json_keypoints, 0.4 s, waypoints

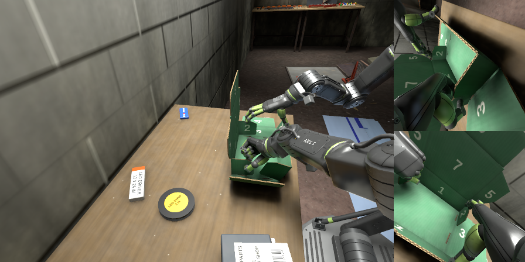R 453 -116 861, 10 3 -99, 99 9 10, 96, tips 16 -37 106, 21 130 107, 4 132 107, -12 131 104, -30 123 86. L 517 107 838, 62 22 -75, -14 98 16, 0, tips 18 -36 107, 20 -49 107, 6 -46 62, -10 -43 56, -22 -42 51. Base. Camera 471 654 1356, 28 -78 -56, -95 -30 -6
{"right": {"points": [441.6, -120.1, 980.0, 396.0, -121.4, 854.7, 510.9, -111.1, 866.5], "thumb": [15.8, -36.9, 105.7], "index": [21.0, 130.0, 106.7], "middle": [3.8, 131.5, 107.5], "ring": [-12.2, 130.5, 104.5], "little": [-30.0, 122.9, 86.0]}, "left": {"points": [442.8, 81.5, 928.5, 515.7, 117.1, 839.5, 518.6, 97.6, 836.3], "thumb": [18.2, -35.5, 106.9], "index": [19.6, -49.2, 106.7], "middle": [6.3, -45.7, 62.5], "ring": [-9.8, -42.6, 56.1], "little": [-21.9, -42.1, 50.6]}, "base": [0.0, 0.0, 0.000]}

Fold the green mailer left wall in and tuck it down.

{"right": {"points": [445.1, -119.1, 975.4, 398.2, -121.2, 850.6, 513.3, -111.3, 861.2], "thumb": [15.6, -36.0, 106.2], "index": [21.0, 117.1, 117.2], "middle": [3.7, 116.9, 119.0], "ring": [-12.2, 118.5, 114.5], "little": [-28.0, 114.9, 94.5]}, "left": {"points": [443.5, 81.6, 925.0, 515.5, 117.8, 835.6, 518.4, 98.0, 832.2], "thumb": [21.3, -61.3, 86.8], "index": [24.6, -29.1, 90.4], "middle": [6.2, -45.3, 62.4], "ring": [-9.9, -42.8, 56.1], "little": [-21.6, -42.1, 50.5]}}
